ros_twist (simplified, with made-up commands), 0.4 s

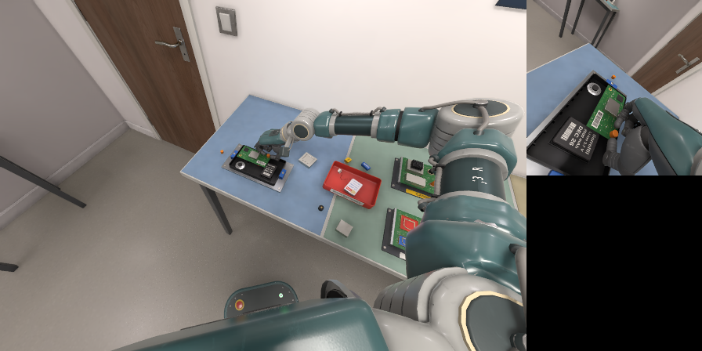R 565 -121 25, 2 2 -100, 63 77 3, 9, tips 18 30 106, 18 64 108, 6 43 72, -10 41 64, -21 39 58. Base. Head -11 57. Camera 123 -17 586, 54 -10 -84, -19 -98 0

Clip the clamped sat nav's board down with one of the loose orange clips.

twist: {linear: {x: -0.004, y: -0.004, z: 0.030}, angular: {x: -0.06, y: 0.04, z: 0.00}}
gripper: {position: 0.004}
thumb: {thumb_x: 0.000, thumb_y: 0.011, thumb_z: -0.001}
index: {index_x: 0.000, index_y: -0.010, index_z: 0.000}
middle: {middle_x: 0.000, middle_y: 0.000, middle_z: 0.000}
ring: {ring_x: 0.000, ring_y: 0.000, ring_z: 0.004}
little: {little_x: -0.001, little_y: 0.000, little_z: 0.003}
cmd_vel: {linear: {x: 0.000, y: 0.000}, angular: {z: 0.000}}
head: {pan: 0.00, tilt: 0.00}
